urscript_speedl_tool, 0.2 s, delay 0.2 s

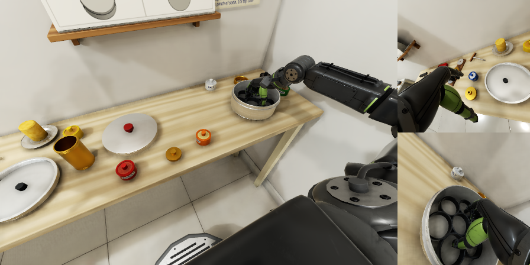R 235 428 549, -2 100 4, -45 -4 89, 52, tips 15 1 125, 15 93 126, 6 43 73, -10 41 62, -22 39 57. L -541 255 63, -2 100 2, 80 3 -60, 96, tips 15 12 123, 21 -106 124, 4 -106 125, -13 -107 122, -28 -104 102. Base. Camera 451, 0 75 66, 100 0 0

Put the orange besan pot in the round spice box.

speedl(in_tool([0.000, 0.001, -0.059, 0.00, 0.00, 0.00]), a=5) # right
rq_move(118) # right
set_thumb([0.000, 0.000, 0.000]) # right
set_index([0.000, 0.000, 0.000]) # right
set_middle([0.000, 0.000, 0.000]) # right
set_ring([0.000, 0.000, 0.006]) # right
set_little([-0.002, 0.001, 0.006]) # right
speedl(in_tool([0.000, 0.000, 0.000, 0.00, 0.00, 0.00]), a=5) # left
rq_move(0) # left
set_thumb([0.000, 0.000, 0.000]) # left
set_index([0.000, 0.000, 0.000]) # left
set_middle([0.000, 0.000, 0.000]) # left
set_ring([0.000, 0.000, 0.000]) # left
set_little([0.000, 0.000, 0.000]) # left
set_base([0.000, 0.000, 0.00])
